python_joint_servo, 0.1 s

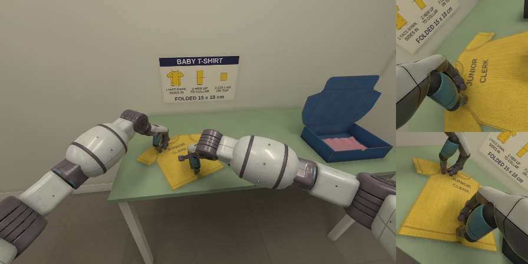R joints 88 36 -72 103 35 -71 56, 775 -43 801, 0 1 -100, 98 18 0, 13, tips 22 42 153, 30 76 154, 6 75 154. L joints 85 27 -53 72 53 -61 3, 932 119 801, 0 1 -100, -87 50 0, 12, tips 22 -42 152, 30 -73 154, 6 -74 154. Torso joints 412. Base. Head -5 35. Camera 232 -8 1381, 82 -7 -57, -9 -100 0
right.servo_j([1.532, 0.620, -1.259, 1.793, 0.618, -1.246, 0.981])
right.gripper.move(0.013)
right.move_thumb(0.022, 0.042, 0.153)
right.move_index(0.030, 0.076, 0.154)
right.move_middle(0.006, 0.075, 0.154)
left.servo_j([1.490, 0.471, -0.917, 1.249, 0.930, -1.060, 0.044])
left.gripper.move(0.012)
left.move_thumb(0.022, -0.042, 0.152)
left.move_index(0.030, -0.073, 0.154)
left.move_middle(0.006, -0.074, 0.154)
torso.move(0.412)
base.move(0.000, 0.000, 0.000)
head.move(-0.088, 0.609)

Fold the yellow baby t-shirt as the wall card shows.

right.servo_j([1.534, 0.628, -1.262, 1.791, 0.642, -1.212, 0.928])
right.gripper.move(0.014)
right.move_index(0.030, 0.077, 0.155)
left.servo_j([1.470, 0.495, -0.913, 1.299, 0.884, -1.082, 0.130])
left.gripper.move(0.014)
left.move_thumb(0.022, -0.040, 0.153)
left.move_middle(0.006, -0.075, 0.153)
